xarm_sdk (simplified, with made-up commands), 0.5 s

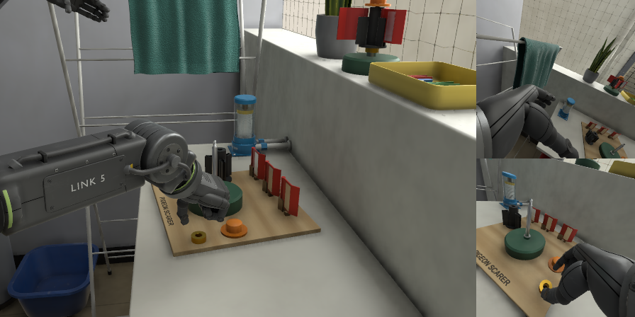R 536 -272 909, -4 37 -93, 99 11 0, 23, tips 13 14 105, 13 63 105, 5 37 63, -8 34 56, -18 33 50. L 431 265 1209, 36 -78 -51, -90 -44 5, 81, tips 13 10 103, 18 -89 104, 3 -89 105, -11 -90 102, -24 -88 86. Base. Camera 354 -866 1257, 36 86 -37, 92 -38 1
right.set_servo_cartesian([535.6, -271.6, 908.5, -179.8, -22.2, 96.1])
right.set_gripper_position(242)
right.move_thumb(12.8, 14.3, 104.6)
right.move_index(13.0, 62.8, 105.1)
right.move_middle(5.0, 36.8, 62.6)
right.move_ring(-8.4, 33.9, 55.9)
right.move_little(-18.2, 32.9, 50.5)
left.set_servo_cartesian([430.6, 265.2, 1208.6, 174.0, -59.1, -58.6])
left.set_gripper_position(850)
left.move_thumb(12.6, 10.3, 103.3)
left.move_index(17.8, -89.0, 104.3)
left.move_middle(3.3, -89.5, 105.3)
left.move_ring(-10.6, -90.1, 102.1)
left.move_little(-23.7, -87.9, 85.8)
base.move(0.0, 0.0, 0.0)

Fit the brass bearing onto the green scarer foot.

right.set_servo_cartesian([534.8, -271.6, 889.6, -180.0, -22.0, 96.0])
right.set_gripper_position(216)
right.move_thumb(12.3, 16.5, 104.8)
right.move_index(12.5, 62.5, 105.3)
right.move_middle(5.0, 36.7, 62.9)
right.move_ring(-8.4, 33.9, 55.3)
right.move_little(-17.3, 32.6, 50.3)
left.set_servo_cartesian([430.7, 265.3, 1208.5, 174.2, -59.1, -58.7])
base.move(0.0, -0.1, 0.0)
